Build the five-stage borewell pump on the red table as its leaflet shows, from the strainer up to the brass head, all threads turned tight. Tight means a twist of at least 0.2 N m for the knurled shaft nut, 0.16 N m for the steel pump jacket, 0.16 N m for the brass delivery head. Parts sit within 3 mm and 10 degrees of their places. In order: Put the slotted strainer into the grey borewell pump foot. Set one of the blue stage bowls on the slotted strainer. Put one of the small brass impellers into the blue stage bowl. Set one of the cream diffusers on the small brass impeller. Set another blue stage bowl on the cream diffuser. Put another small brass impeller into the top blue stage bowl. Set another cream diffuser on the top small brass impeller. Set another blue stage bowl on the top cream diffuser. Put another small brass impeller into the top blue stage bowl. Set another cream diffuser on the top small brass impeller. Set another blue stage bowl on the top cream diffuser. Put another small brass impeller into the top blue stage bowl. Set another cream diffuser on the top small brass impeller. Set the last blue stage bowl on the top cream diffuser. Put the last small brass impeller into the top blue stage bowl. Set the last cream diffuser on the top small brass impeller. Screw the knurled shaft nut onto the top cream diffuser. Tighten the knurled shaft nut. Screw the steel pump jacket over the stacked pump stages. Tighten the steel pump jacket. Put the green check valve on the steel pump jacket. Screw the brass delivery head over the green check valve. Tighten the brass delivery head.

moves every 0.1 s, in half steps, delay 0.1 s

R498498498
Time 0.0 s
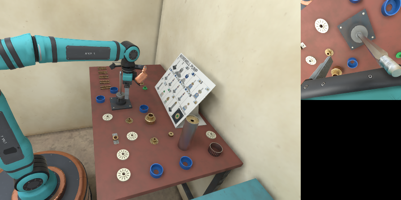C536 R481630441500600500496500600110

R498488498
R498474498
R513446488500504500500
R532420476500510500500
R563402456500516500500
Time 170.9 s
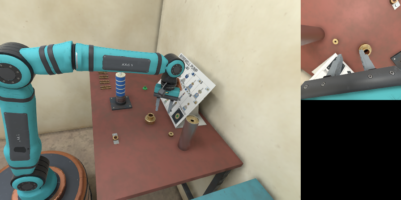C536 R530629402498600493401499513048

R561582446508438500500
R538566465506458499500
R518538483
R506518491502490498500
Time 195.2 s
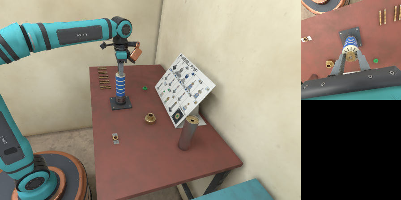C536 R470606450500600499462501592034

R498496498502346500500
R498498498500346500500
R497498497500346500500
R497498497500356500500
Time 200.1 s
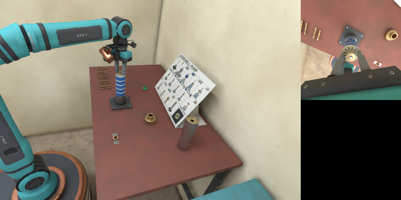C536 R470606450500600500588500453034

R498498498500356500500
R498498498500348500500
R497498497500346500500
R497498497500346500500
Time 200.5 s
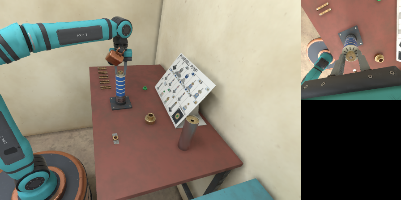C536 R470606450500600500597501526034

R498498498502346500500
R498498498502346500500
R498496498502346498500
R498496500500346498500
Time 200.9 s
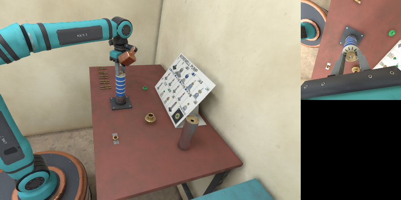C536 R470606450499600500555501584034

R497496497500346498500
R498498498500346500500
R498498498500346500500
R498498498500346500500
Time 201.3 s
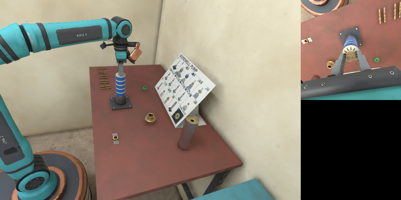C536 R470606450500600500466500594034

R498498500502346500500
R497498497502346500500
R497498497502346500500
R498496498500352500500
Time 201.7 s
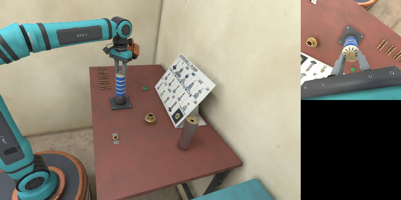C536 R470606450500600500407500538034

R498496498500388500500
R498498498500432500481
R498498498
hold
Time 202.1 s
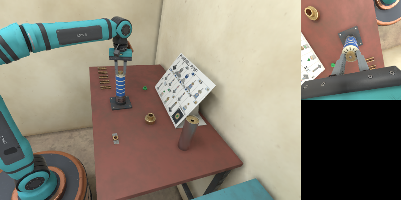C536 R470606450500600500402500481023

hold
hold
hold
R496498499500542500504
R496498499500584500500
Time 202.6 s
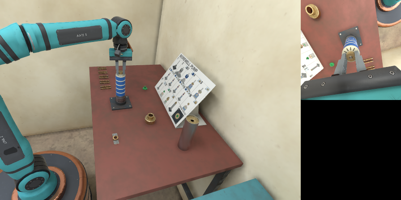C536 R470606450500600500402500479022

R496498499500620500500
R496498499500634500500
R497498497500640500500
R497498497500640500500
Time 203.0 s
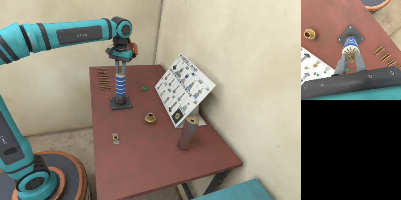C536 R470606450500600500407500537022

R497498497500642500500
R497498497500640500500
R497498497500642500500
R497498497500640500500
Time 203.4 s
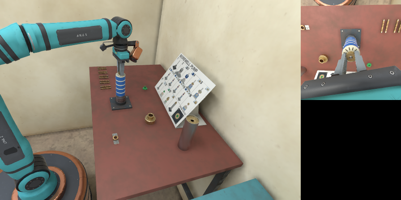C536 R470606450500600500458500591022

R497498497500642500500
R497498497500640500500
R497498497500642500500
R497498497500638500500
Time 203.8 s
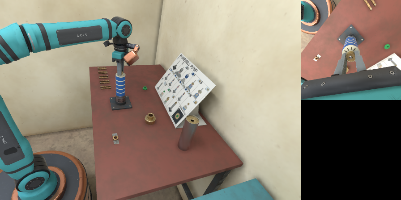C536 R470606450500600500531500595022

R497498497500622500500
R497498497500602500500
R497498497500580500500
R497498497500562500500
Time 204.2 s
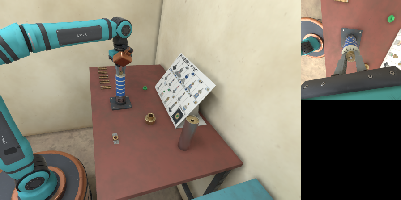C536 R470606450500600500582500558022

R497498497500546500500
R497498497500532500500
hold
R497498497500510500500
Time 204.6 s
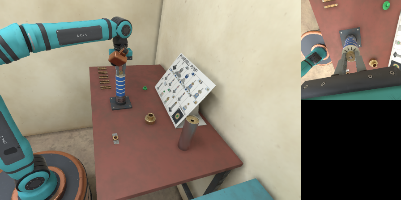C536 R470606450500600500593500536022

hold
hold
hold
R497498497500514500500
R497498497500528500500
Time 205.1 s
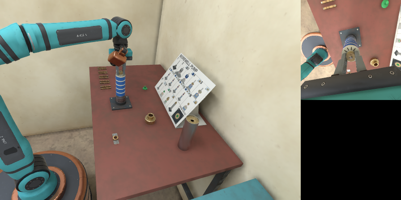C536 R470606450500600500594500533022

R497498497500542500500
R497498497500546500500
R498498498500488500500
R498498498500474500500
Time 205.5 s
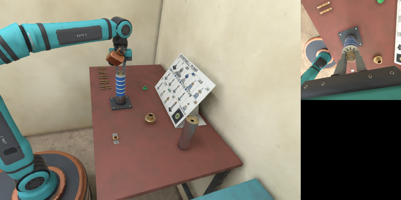C536 R470606450500600500598500521023

hold
hold
hold
R498498498500508500500
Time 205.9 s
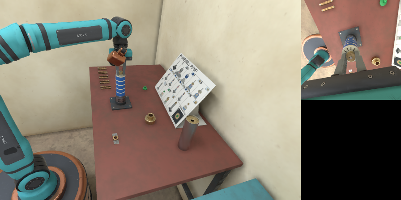C536 R470606450500600500596500528022

R498498498500516500500
R498498498500522500500
R498498498500522500500
R498498500500518500500
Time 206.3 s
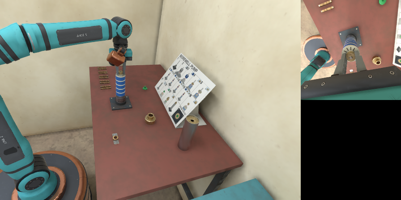C536 R470606450500600500597500523023

R498498500500514500500
hold
hold
hold
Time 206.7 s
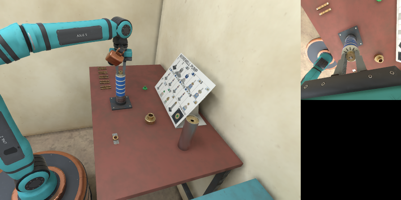C536 R470606450500600500599500517023

hold
R498498498500502498516
hold
hold
